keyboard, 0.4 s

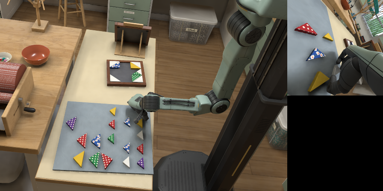R 125 1154 1088, 29 93 25, -66 0 75, 28, tips 22 24 129, 22 89 130, 8 52 89, -13 49 79. Base. Camera 1169, 9 68 73, 99 -13 0

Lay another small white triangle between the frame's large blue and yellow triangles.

> f1 w1 x4 thumb 0 3 0 index 1 -3 0
